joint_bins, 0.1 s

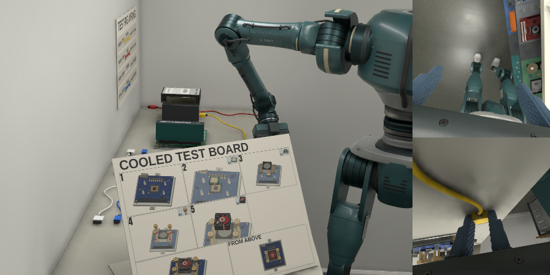R joints 123 85 116 111 69 64 144, 22 -379 16, 53 46 -71, -65 76 1, 21. L joints 127 45 -103 120 -61 89 -108, 350 155 353, 0 0 -100, 0 -100 0, 110. Torso joints 491. Base. Camera 1650 239 678, -83 -45 -33, -48 88 3

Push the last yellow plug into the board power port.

126 122 124 131 129 135 127 0 128 128 128 128 128 128 128 255 128 128 128 128
